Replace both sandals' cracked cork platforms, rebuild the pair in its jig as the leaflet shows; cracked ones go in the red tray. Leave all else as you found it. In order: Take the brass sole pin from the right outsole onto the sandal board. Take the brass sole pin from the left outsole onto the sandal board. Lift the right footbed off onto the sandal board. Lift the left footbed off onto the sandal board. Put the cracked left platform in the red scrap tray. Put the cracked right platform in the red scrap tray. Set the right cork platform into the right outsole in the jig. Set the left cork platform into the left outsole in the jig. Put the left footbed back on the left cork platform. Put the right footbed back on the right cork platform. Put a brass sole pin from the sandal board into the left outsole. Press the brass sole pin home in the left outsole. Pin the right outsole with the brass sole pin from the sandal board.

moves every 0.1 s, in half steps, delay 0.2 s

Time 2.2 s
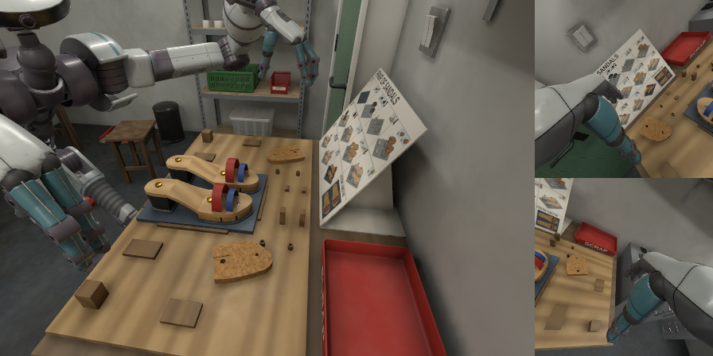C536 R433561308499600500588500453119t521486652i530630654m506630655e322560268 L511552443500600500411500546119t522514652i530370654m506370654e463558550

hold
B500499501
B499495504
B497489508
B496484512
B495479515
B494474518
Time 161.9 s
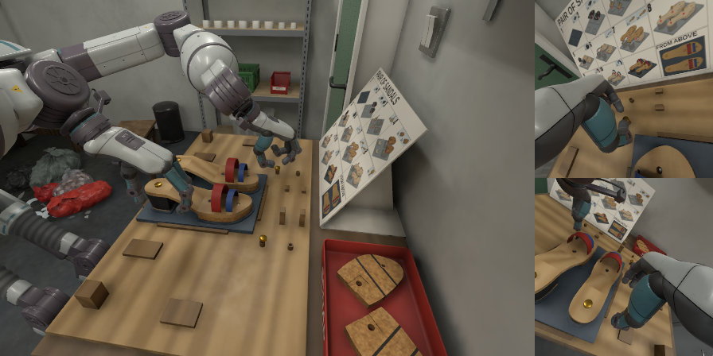C536 R444591356500600501599500484077t521510653i530607655m506607655e373522253 L507605411502600501407503464009t524463633i526421635m508446593e423533501

hold
Rt500497500i499503500m500493498
Rt500490501i496511501m500473488
Rt501483500i494517500m501457466
Rt500481498i493517498m502459453
Ri497511497m500477457
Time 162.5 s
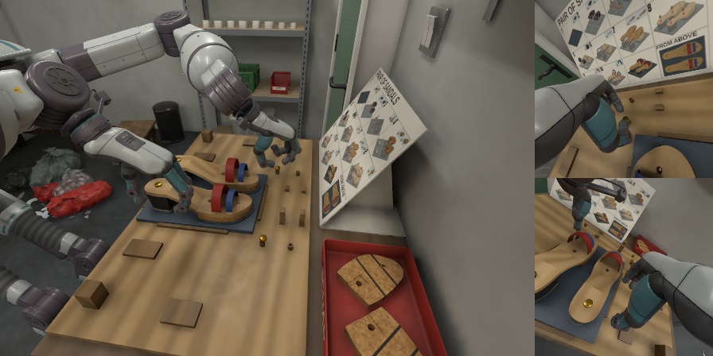C536 R444592356500600501599500484078t521505654i528612655m506595651e373522253 L506605411502600501407503464009t524463633i526421635m508446593e423533501

Ri497506498m500492479
Ri498502499m501497491
Rt501499500m501500494
Rt500507501i499498500
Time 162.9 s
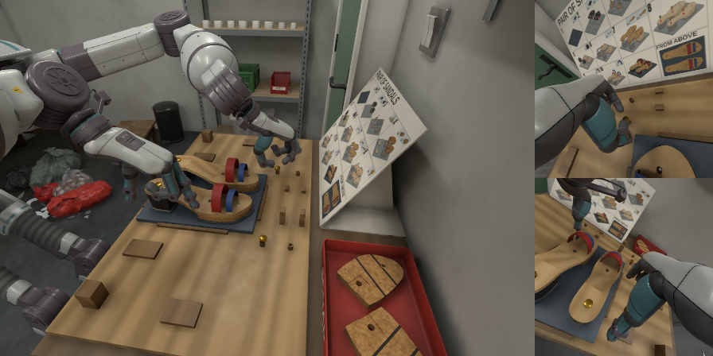C536 R444592356500600501599500484084t521487652i523629653m508555599e373522253 L506605411502600501407503464009t524463634i526421635m508446593e423533501

Ri500497501 L500506500
Rt500505501i500497501 L498512500
Rt500509502i500492502m500500498 L498516500
Rt500501500i499499500m500499500 L498514500
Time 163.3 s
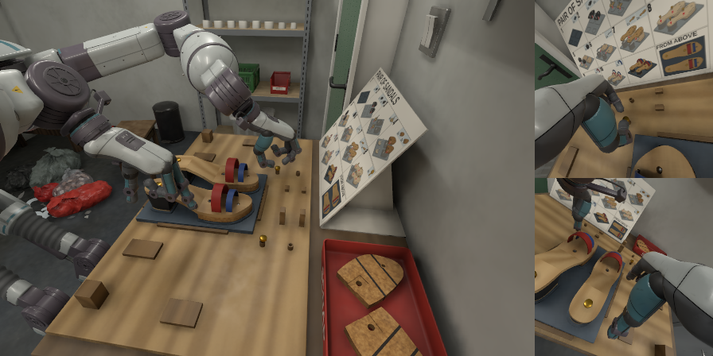C536 R444592356500600501599500484077t521492653i522624655m509555593e373522253 L506605411503600501407503464009t524463634i526421635m508446593e423534501

Rt500504501i500497501m500500499
Rt500510501i500491502m500500497 L500504500
Rt500497499i500502499m500500501
Rt500494499m500500502
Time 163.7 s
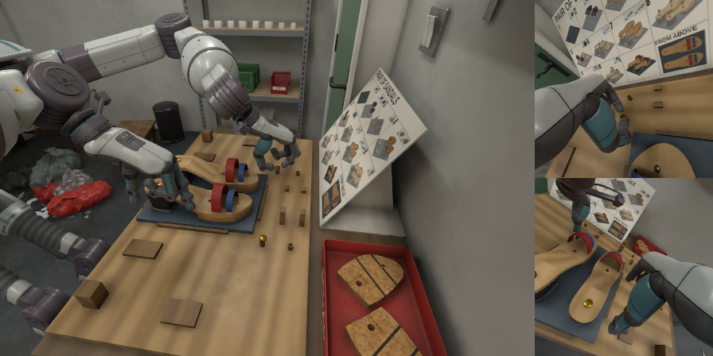C536 R444592356500600501599500484070t521497654i521620655m509554592e373522253 L506608411502600501407503464009t524463634i526421635m508446593e423535501

Ri500507498
hold
hold
R500498500
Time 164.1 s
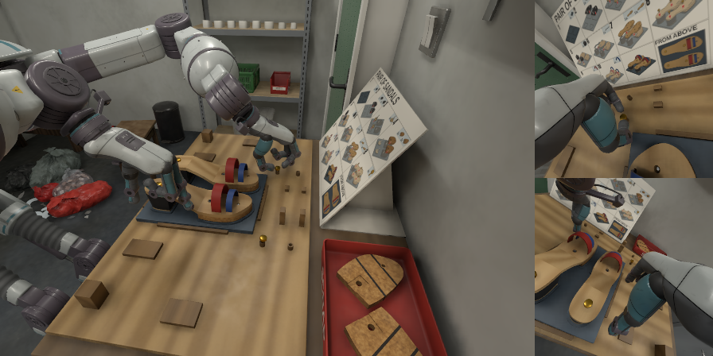C536 R444592356500600501599500484071t521494653i522616656m509554593e373522253 L506608411502600501407503464009t524463634i526421635m508446593e423535501

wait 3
Rt501501500i500506498 Lt500497500i500502500
Rt501504500i500503498 Lt500493500i501505500
Rt500508500i500499498
Rt500509500i500496498 Li501505500
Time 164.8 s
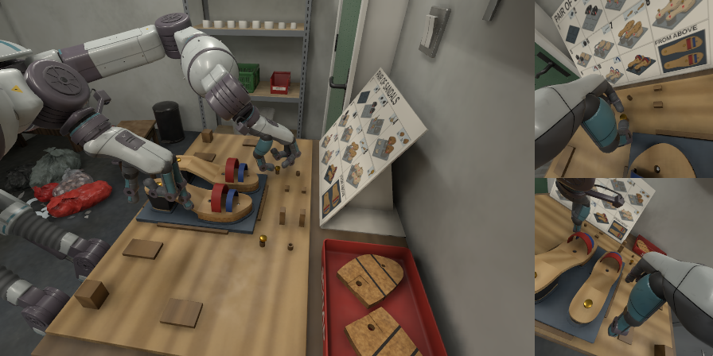C536 R444591356500600501599500484071t521494653i522616656m509555593e373522253 L506608411502600501407503464009t524462634i526421635m508446593e423535501

Rt500504500 Li500505500
Rt500503500i500501499 Lt500502500i500501500
Ri500499500 Lt500500498i500501498m500500498
Ri500496500m500500499 Lt500498498i500501498m500501496
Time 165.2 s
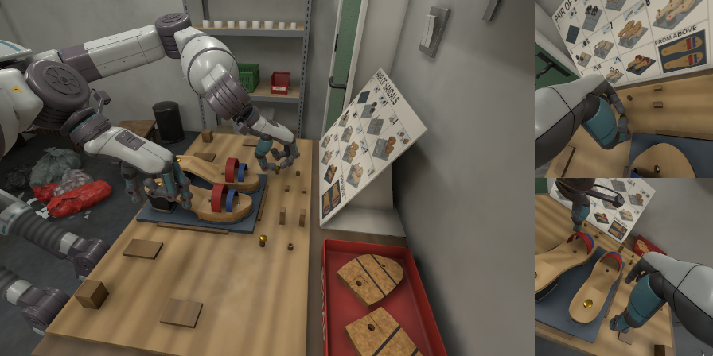C536 R444591356500600501599500484060t522503654i522612655m509555593e373522253 L506608411503600501407503464000t524457634i527427636m508446593e423535501

Rt500499500i500498500m500499500 Lt500497499i500503499
Rt500501500i500499500m500499500 Lt500497499i500504499m500500496
Ri500501500m500500501 Lm500500496
Rt500501500m500501500 Lt500498499i500502499m500500496
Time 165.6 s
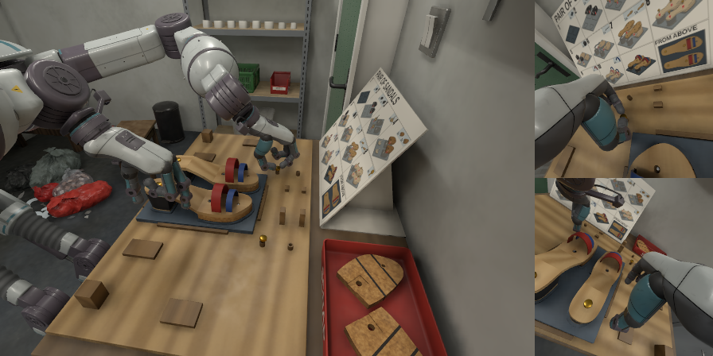C536 R444591356500600501599500484057t522504654i522610655m509554593e373522253 L506608411502600501407503464000t524457633i527427635m508446590e423535501

Lm500500497
Lm500499498
hold
hold
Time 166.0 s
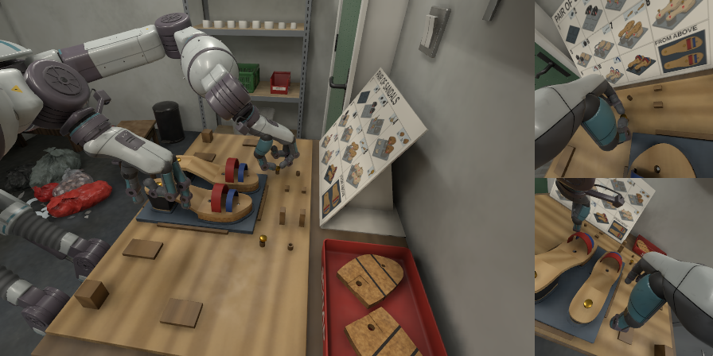C536 R444591356500600501599500484057t522505654i522611655m509555593e373522253 L506608411502600501407503464000t524458633i527428635m508446585e423535501

Rt500502500i500496500 L500500502
Rt500505500i500493499 L500498502
Rt500507498i500490493 L501492504
Rt500509493i501490488 L500486502498498500500
Rt501510486i502491484 L494474501498494498500e496480499
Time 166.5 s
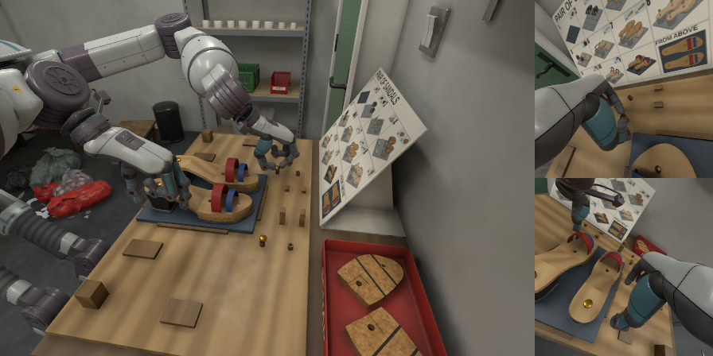C536 R444591356500600501599500484051t522508654i522605654m509555593e373522253 L506608411502600501407503464001t524458633i527428635m508445584e423535501

Rt502510482i502492488 L484464501500488500500e495474497
Rt502507487i502491493 L467454498500478500500
Rt501507493i502491498 L450450495500466500500m500500501
Rt500508498i501494499 L432450495500456500500t500497499i500502499m501500500
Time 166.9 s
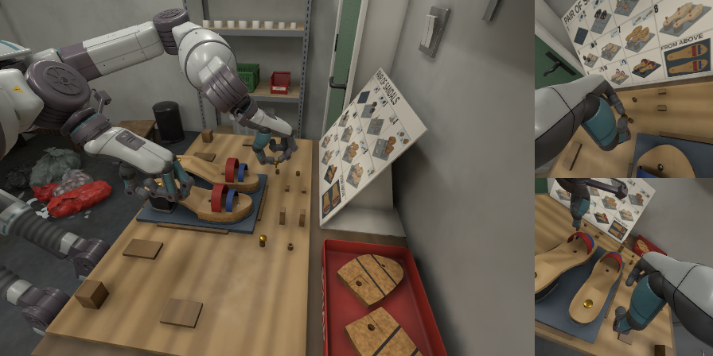C536 R444591356500600501599500484030t524522637i524591636m509555593e373522253 L504602412503600500409503458000t524457633i527428635m508445584e422532501

Rt500509500i501495500 L417450493498448500500i501503499m500500499e503464473
Rt500507500 L405454492498444500500m500500497e503464473
Rt500502500 L400460488500442502500t501496499i501504499m500500497e507468464
Rt500501500i500499500 L402472478500442502500t501496498i500504498m500499497e509458451
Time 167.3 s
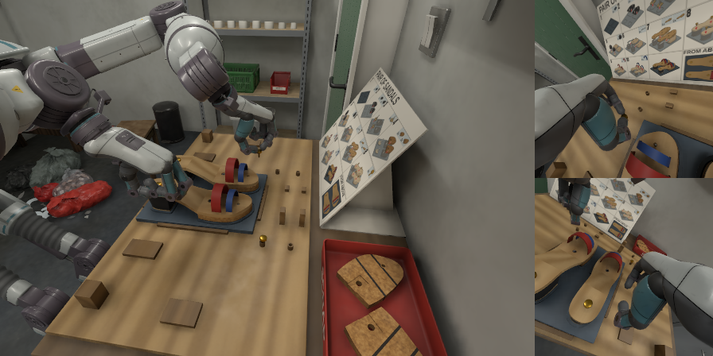C536 R444591356500600501599500484017t524532634i526583635m509555593e373522253 L490593411504600499427502432000t524457633i527428635m509445584e422527499

Rt500501500 L411484468500442502500m500499497e510450437
Rt500499499i500498499m500500499 L427500457500446502500t501495498i501505498e510440423
Rt500502499i500496499m500500497 L446518453501450504500e515458418
Rt500499500i499500500m500499500 L473530452500460502500e516470422
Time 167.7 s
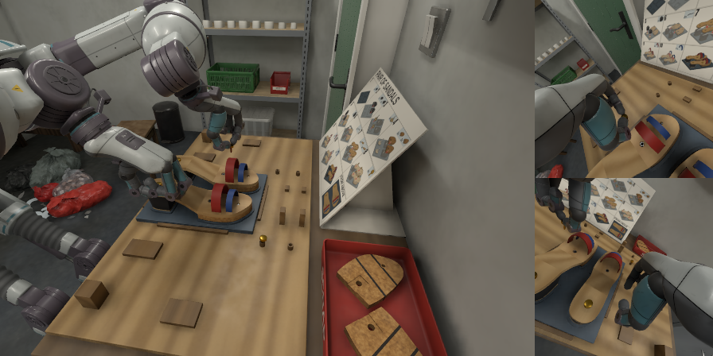C536 R444591356500600501599500484013t524534633i526581635m509555593e373522253 L471587406505600499459501409001t524457633i527428635m509444579e423518491

Rt500502500i500499500m500499500 L493540461500470502500e515482428
Rt500501501i500502501m500500502 L509538474500482502500e511492451
Rt500501500 L513530485500490502500e511506470
L509516494i500504498
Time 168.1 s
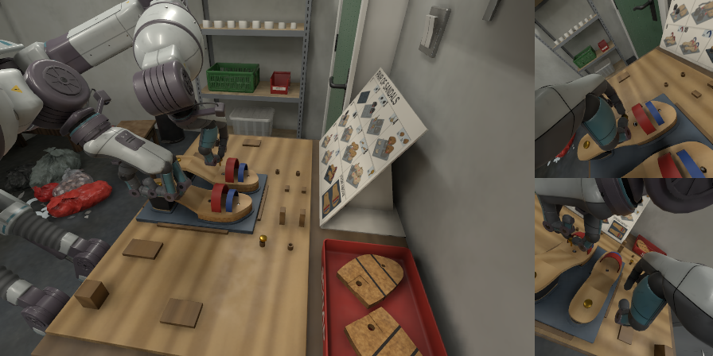C536 R444591356500600501599500484011t524535633i526580635m509554592e373522253 L467594398505600500483501401000t524457633i527428635m509444579e426512476

L504506499t500497499i500503499m500500501
Lt500498499i500502499m500501503
Lm500501504
Lm500501504
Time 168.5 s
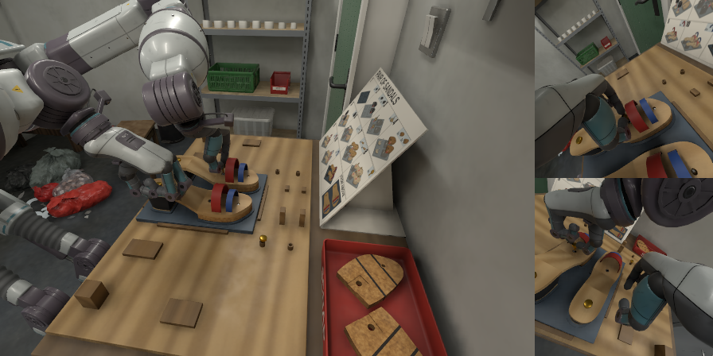C536 R444591356500600501599500484012t524536633i526581635m509554593e373522253 L468597397504600500486501401000t524457633i527428636m509444579e427513472

Ri500499500
Rt500502499i500497499m500500498 L502504500500502498500
Rt500501500i500499500m499500500
Ri500499500m500499500 L502506502
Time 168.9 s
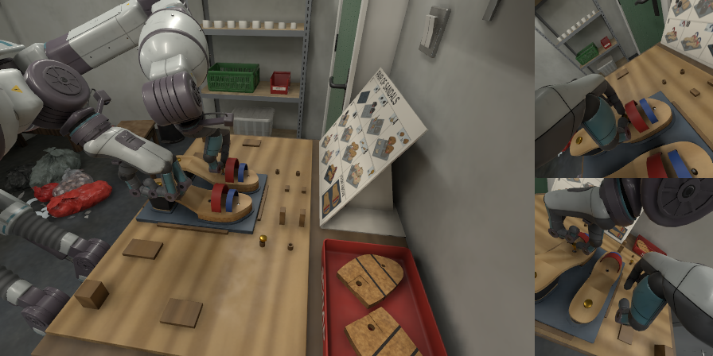C536 R444591356500600501599500484012t524536633i526580635m509554593e373522253 L468597397504600500486501401000t524457633i527428636m509446584e427513472

Rt500503499i500498499m500500498 L500506502
Rt500499500i500499500m501500500 L500508500
Rt500500501i500501501m500500501 L500508500
Ri500501501m500500502 L500508500
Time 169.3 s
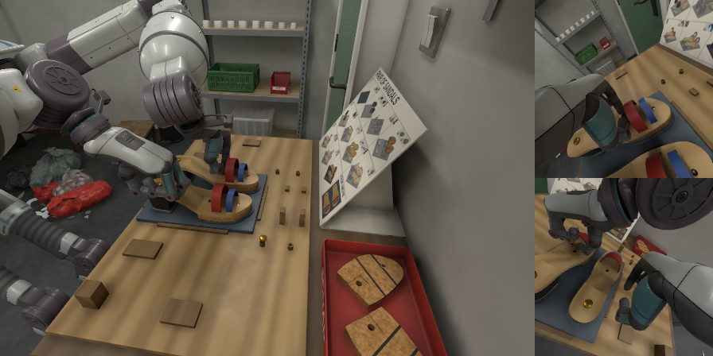C536 R444591356500600501599500484008t524538632i526578635m508554591e373522253 L469598397505600500485501401000t524457633i527428636m509446584e427513472

L500506500
hold
L500500500t501497499i501503498
hold
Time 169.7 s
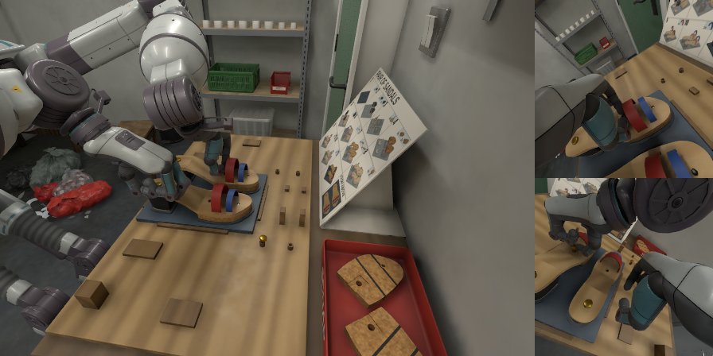C536 R444591356500600501599500484009t524537634i526579636m509554593e373522253 L469599397505600500485501401000t524457633i527428635m509446584e428514472

Lm500500499
Lt500497499
hold
hold
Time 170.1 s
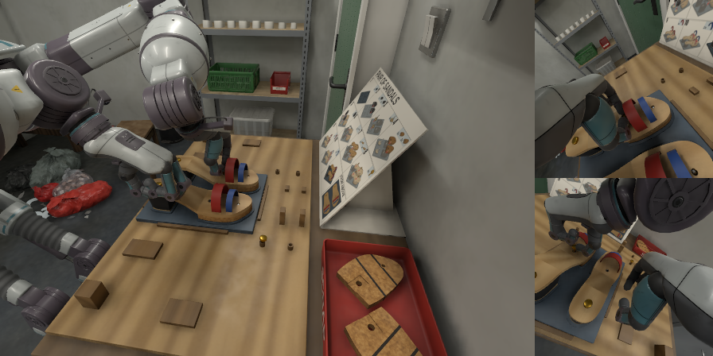C536 R444591356500600501599500484009t524537634i526579636m509554593e373522253 L469599397505600500485501401000t525457633i527428635m509446584e428514472

L500492500t500498499i500502499
L500486500m500500501
L500486500
hold
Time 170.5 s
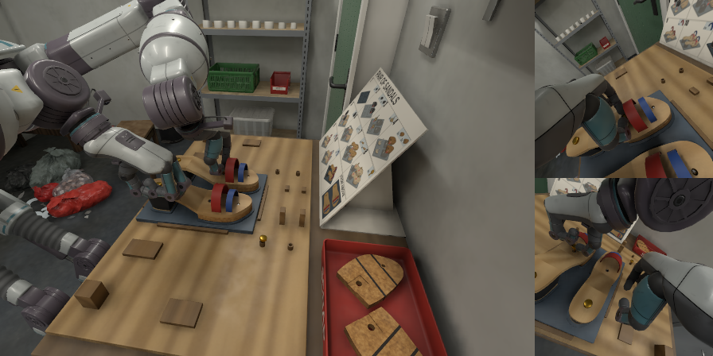C536 R444591356500600501599500484009t524537634i526579636m509554593e373522253 L469598397505600500485501401000t524457633i527428635m509446583e428514472

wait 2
L502502500
L502504500500500498500
L500506500
L500506500
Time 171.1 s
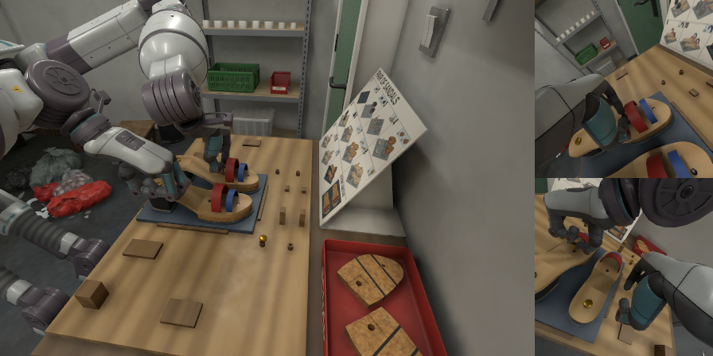C536 R444591356500600501599500484009t524537634i526579636m509554593e373522253 L469597397505600500485501401000t524457633i527428635m509446584e427513472

L500506502
L500506500
L500508500
L500508500
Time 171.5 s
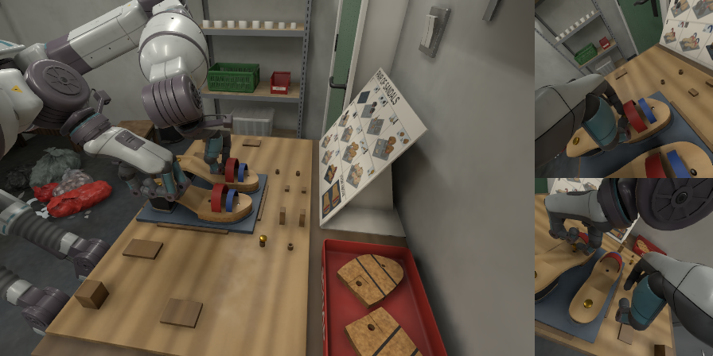C536 R444591356500600501599500484009t524537634i526579636m509554593e373522253 L469598397506600500485501401000t524457633i527428635m509446584e427514472

L500508500
L500500500t500497499i500503499m500500501
Lm500499500
hold
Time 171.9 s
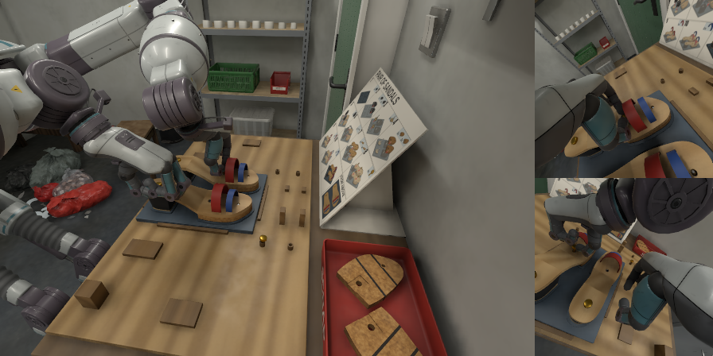C536 R444591356500600501599500484009t524537634i526579636m509554593e373522253 L469599397506600500485501401000t524457633i527428635m509446584e428514472

Lt501497499m500500499
hold
hold
L500492500m500500499
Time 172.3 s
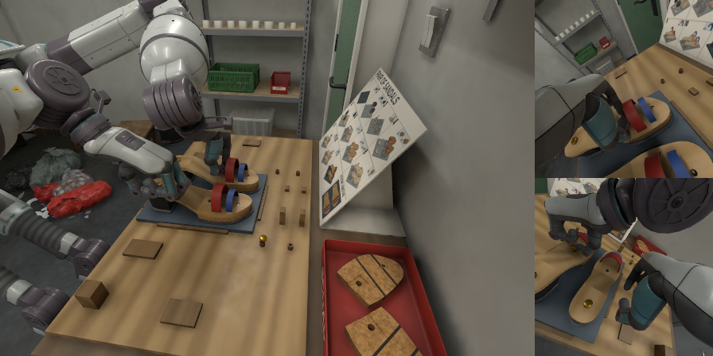C536 R444591356500600501599500484009t524537634i526579636m509554593e373522253 L469599397506600500485501401000t524457633i527428635m509445584e428514473

L500486500m500500501
L500486500
hold
hold
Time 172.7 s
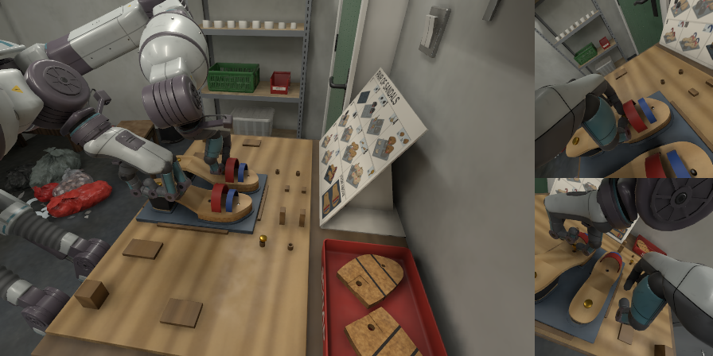C536 R444591356500600501599500484009t524537634i526579636m509554593e373522253 L469598397506600500485501401000t525457633i527428635m509445583e427514473

hold
L500502500
L500504502500500498500
L498506502
L498506502500498498500
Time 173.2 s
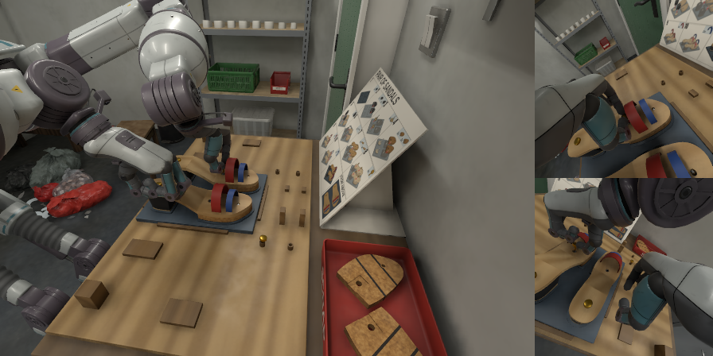C536 R444591356500600501599500484009t524537634i526579636m509554593e373522253 L469597397506600500485501401000t525457633i527428635m509445584e427513473

L498506500500498498500
L500506500
L500508500
L500508500
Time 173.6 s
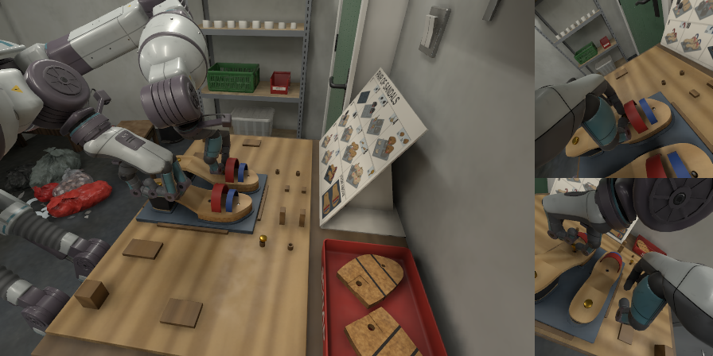C536 R444591356500600501599500484009t524537634i526579636m509554593e373522253 L469598397508600499486501401000t525457633i527428635m509445584e427514473

L500508500
L500498500
Li501503498m500500499
hold
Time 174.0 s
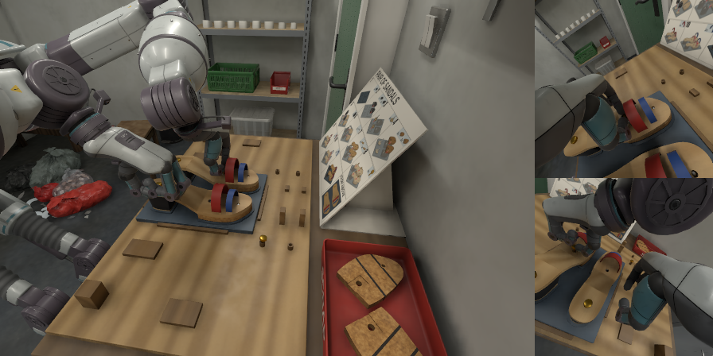C536 R444591356500600501599500484009t524537634i526579636m509554593e373522253 L469599397508600499486501401000t525457633i527428635m509445584e428515473

Lt500497499
hold
hold
L500494502t500498499i500502499
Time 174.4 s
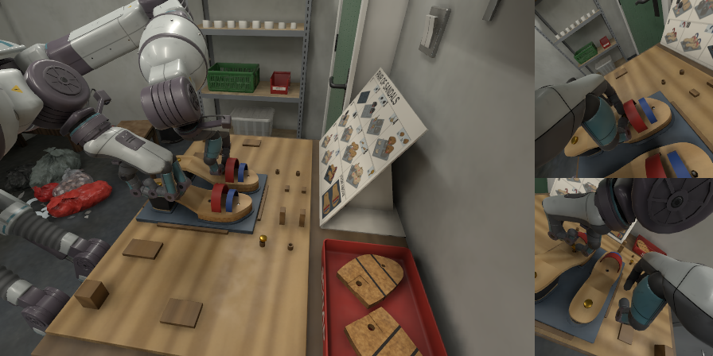C536 R444591356500600501599500484009t524537634i526579636m509554593e373522253 L469599397508600499486501401000t525457633i527428635m509445583e428514473

L500488502m500500501
L500488500
hold
hold
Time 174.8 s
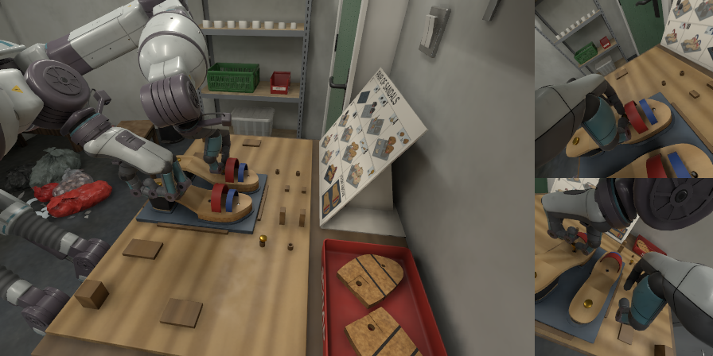C536 R444591356500600501599500484009t524537634i526579636m509554593e373522253 L469597397508600499486501401000t524457633i527429635m509445584e427514473

hold
L502502500
L502504500
L504504499500502502500
L504506499
